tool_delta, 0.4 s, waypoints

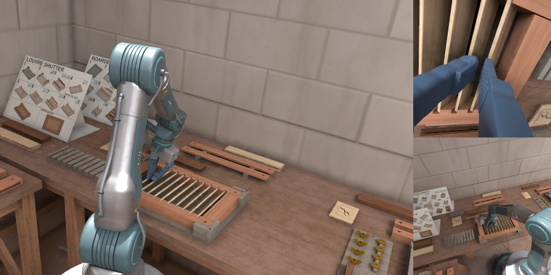R -120 708 1183, -22 97 13, -83 -25 49, 8. Base. Camera 761, 4 42 91, 99 -10 0

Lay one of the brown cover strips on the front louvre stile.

R489502452501499506536 B500500500
